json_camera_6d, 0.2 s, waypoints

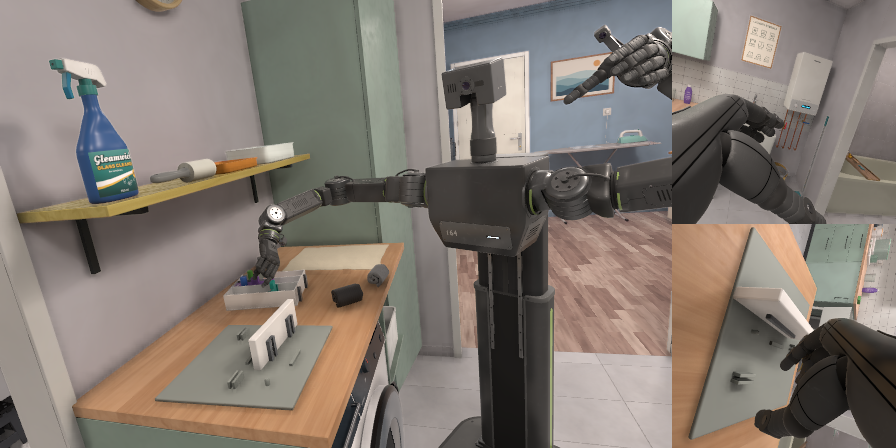R -221 164 1125, -49 87 -10, 59 25 -77, 29, tips 12 11 104, 13 68 105, 5 37 62, -8 34 55, -18 33 50. L 340 -189 515, -85 53 0, 7 11 99, 81, tips 13 10 103, 18 -89 104, 3 -89 105, -11 -90 102, -24 -88 86. Base. Camera 521, -12 -97 -23
{"right": {"position": [-0.221, 0.164, 1.125], "rotation": [0.641, 0.434, 0.633, 0.592, 0.246, -0.767], "gripper": 0.029, "thumb": [0.012, 0.011, 0.104], "index": [0.013, 0.068, 0.105], "middle": [0.005, 0.037, 0.062], "ring": [-0.008, 0.034, 0.055], "little": [-0.018, 0.033, 0.050]}, "left": {"position": [0.340, -0.189, 0.515], "rotation": [-0.526, -0.841, 0.128, 0.066, 0.109, 0.992], "gripper": 0.081, "thumb": [0.013, 0.010, 0.103], "index": [0.018, -0.089, 0.104], "middle": [0.003, -0.089, 0.105], "ring": [-0.011, -0.090, 0.102], "little": [-0.024, -0.088, 0.086]}, "base": [0.000, 0.000, 0.000]}

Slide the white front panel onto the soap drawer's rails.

{"right": {"position": [-0.197, 0.176, 1.060], "rotation": [0.501, 0.432, 0.750, 0.783, 0.145, -0.605], "gripper": 0.029, "thumb": [0.013, 0.011, 0.104], "index": [0.012, 0.068, 0.105], "middle": [0.005, 0.037, 0.062], "ring": [-0.008, 0.034, 0.055], "little": [-0.018, 0.033, 0.049]}, "left": {"position": [0.340, -0.189, 0.515], "rotation": [-0.524, -0.842, 0.128, 0.067, 0.110, 0.992], "gripper": 0.081, "thumb": [0.013, 0.010, 0.103], "index": [0.018, -0.089, 0.104], "middle": [0.003, -0.089, 0.105], "ring": [-0.011, -0.090, 0.102], "little": [-0.024, -0.088, 0.086]}, "base": [0.000, 0.000, 0.000]}
